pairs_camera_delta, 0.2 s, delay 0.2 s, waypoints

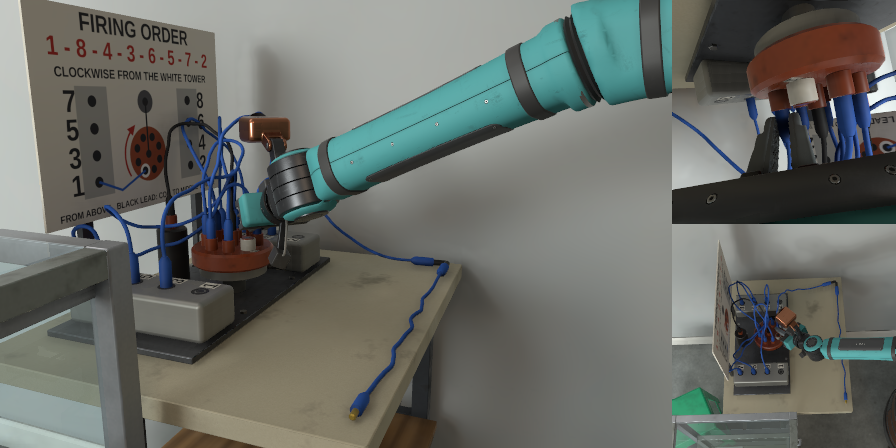R -132 0 943, -39 23 89, -90 10 -42, 13. Camera 1142, 0 -97 -22

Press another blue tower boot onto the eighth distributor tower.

position x=+0 y=+0 z=+0 rotation rx=+0.9 ry=-0.3 rz=+0.4 grip=+3
